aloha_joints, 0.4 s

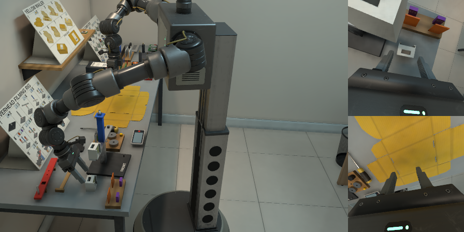R joints 98 69 -125 129 -66 -15 -13, 339 -420 188, 0 0 -100, -36 -93 0, 53. L joints 77 10 -132 51 -73 34 -58, 484 268 71, -50 7 -87, 14 99 0, 65. Torso joints 861. Base. Camera 338 1418 1002, -16 -85 -50, -99 16 4
[1.350, 0.172, -2.301, 0.883, -1.273, 0.594, -1.010, 0.59, 1.709, 1.203, -2.184, 2.248, -1.147, -0.256, -0.233, 0.48, 0.861, 0.000, 0.000, 0.000]

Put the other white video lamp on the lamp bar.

[1.343, 0.177, -2.297, 0.889, -1.266, 0.582, -1.004, 0.59, 1.709, 1.203, -2.184, 2.247, -1.147, -0.256, -0.233, 0.48, 0.861, 0.000, 0.000, 0.000]
